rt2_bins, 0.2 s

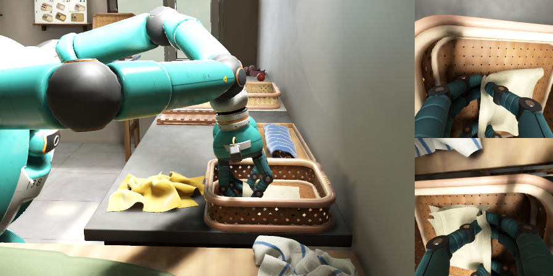R 597 -162 33, 20 -1 -98, -98 0 -20, 2, tips 0 -10 144, 12 9 146, -12 10 145. L 594 -71 33, 20 -1 -98, 98 -1 20, 3, tips 0 10 144, 12 -10 146, -12 -10 146. Base. Camera 554 -991 391, -4 96 -27, 100 4 0

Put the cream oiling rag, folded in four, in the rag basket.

0 129 128 128 129 134 128 217 128 124 128 128 132 128 128 132 128 129 128 128 128 134 128 215 128 132 128 128 125 128 128 125 128 128 128 128
